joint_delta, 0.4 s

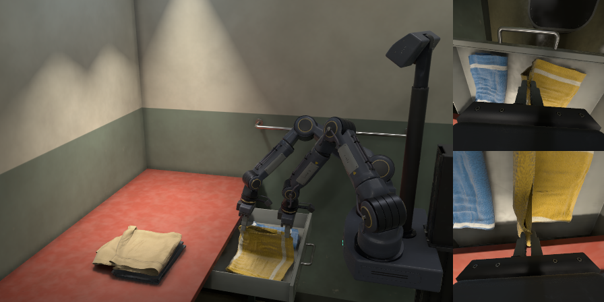R joints 2 65 13 76 -49 42 39, 599 -112 845, 16 3 -99, -1 100 3, 8. L joints -60 72 -35 98 54 29 -4, 408 -99 848, 7 -17 -98, 0 99 -17, 7. Torso joints 582. Base. Camera 166 1553 1768, 28 -91 -32, -96 -29 -2

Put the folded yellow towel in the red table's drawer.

R438558458474473467575497 L593492569552542384375497
